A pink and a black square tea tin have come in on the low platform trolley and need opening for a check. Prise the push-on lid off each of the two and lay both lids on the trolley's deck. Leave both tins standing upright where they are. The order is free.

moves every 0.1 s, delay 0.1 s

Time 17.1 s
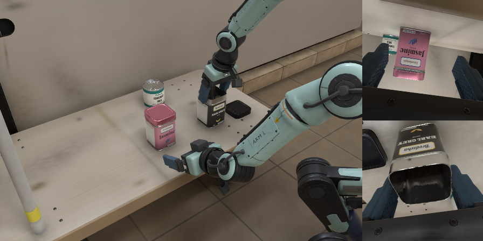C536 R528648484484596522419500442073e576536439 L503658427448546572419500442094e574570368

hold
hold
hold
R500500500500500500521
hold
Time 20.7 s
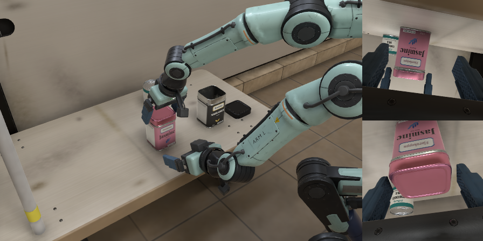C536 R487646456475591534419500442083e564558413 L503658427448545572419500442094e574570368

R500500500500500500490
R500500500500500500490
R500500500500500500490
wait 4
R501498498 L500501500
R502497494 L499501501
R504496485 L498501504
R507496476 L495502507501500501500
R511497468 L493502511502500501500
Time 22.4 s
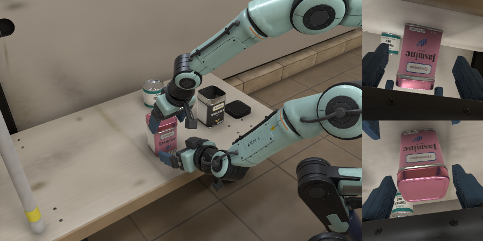C536 R493645441475590535419500442083e563545401 L499659433447543574419500442094e574579364

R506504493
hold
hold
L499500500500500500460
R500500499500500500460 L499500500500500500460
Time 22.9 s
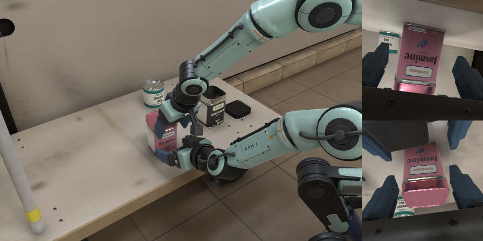C536 R496646438475591535419500442071e563543398 L497660436447541574419500441094e575586361

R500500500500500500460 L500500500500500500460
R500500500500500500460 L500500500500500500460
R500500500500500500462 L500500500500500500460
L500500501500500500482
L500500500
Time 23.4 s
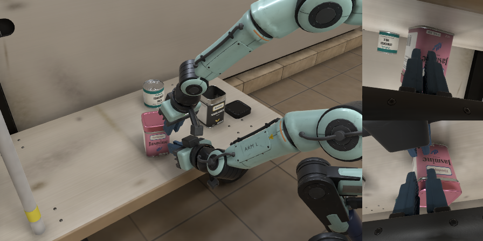C536 R496646437475591535419500442000e563543398 L497660436446541574419500441009e575586360

hold
hold
hold
R496489502499494500540 L500500500500500500540
R492480504498487499540 L500500500500500500540
R488474508498480499540 L500500500500500500540
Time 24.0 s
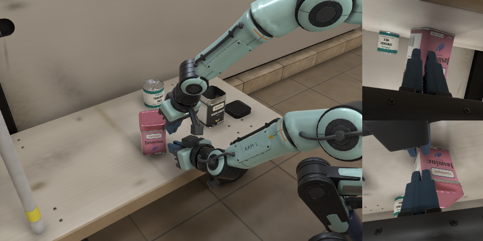C536 R495645438475591534420500440018e563543398 L497660436447541574419500441024e575586361

R486475510499477498540 L500500500500500500540
R486480511499475499540 L500500500500500500540
R486484512499475499522 L500500500500500500516
R488488512499474499500
R488490513500475500500
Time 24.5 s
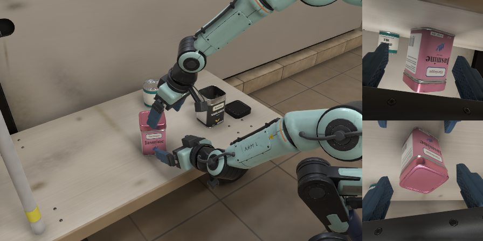C536 R490637441467592523443500418094e565536410 L497660436447541574419500441094e575586360

R490491513500474500500
R492493512500475501500
R493494512500474501500
R495497511500475501500
R496498510500475501500
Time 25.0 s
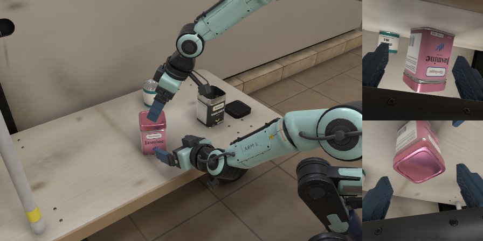C536 R487634446462592510474500403094e569537424 L497660436447541574419500441094e575586361

R496499508500475502500
R496502505500474502500
R496505502500475502500
R497506501500482502500
hold
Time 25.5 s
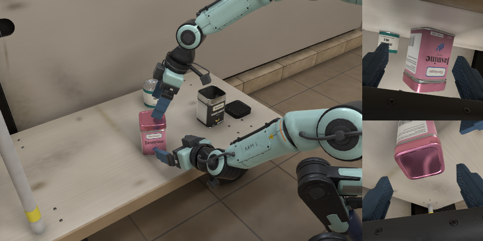C536 R485634448459591497508500400094e573542435 L497660436447541574419500441094e575586361

hold
hold
hold
hold
R497514499
R494527499500499500500
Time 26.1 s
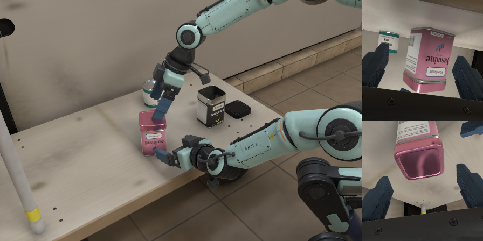C536 R485635449458590494513500401094e573545437 L497660436447541574419500441094e575586361

R493535498
R493532499
R496521500
R498511500500500500500
hold
